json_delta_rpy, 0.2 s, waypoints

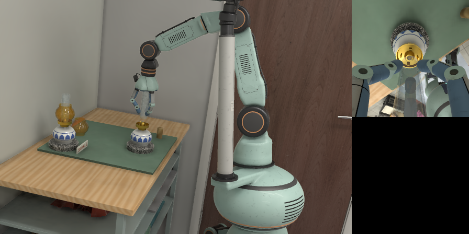R 332 237 178, 0 0 -100, -56 -83 0, 25, tips 0 -21 146, 17 10 146, -18 11 147. Base. Camera -903 1182 640, 71 -64 -29, -64 -76 12

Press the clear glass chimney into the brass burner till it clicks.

{"arm": {"position": {"x": 0.2, "y": -0.1, "z": -0.8}, "rotation": {"roll": 0.0, "pitch": 0.1, "yaw": 0.1}, "grip": 0.07, "thumb": {"thumb_x": 0.0, "thumb_y": 14.1, "thumb_z": -6.8}, "index": {"index_x": -19.2, "index_y": -10.1, "index_z": -10.8}, "middle": {"middle_x": 20.4, "middle_y": -12.1, "middle_z": -11.5}}, "base": {"forward": -0.1, "left": 0.1, "turn_left": 0.0}}
